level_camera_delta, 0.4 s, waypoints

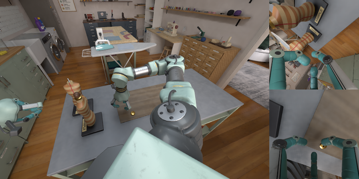R -77 520 407, -3 100 0, 97 3 25, 42, tips 0 -29 133, 25 15 133, -26 14 133. L -421 359 255, 10 77 63, -12 64 -76, 9, tips 0 0 147, 17 -9 108, -16 -10 108. Base. Head -59 42. Camera 602, 0 67 74, 100 0 0

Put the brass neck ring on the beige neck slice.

R565546491500502496501t500500500i500500500m500500500 L500500500500500500501t500500500i500500500m500500500 B500500500
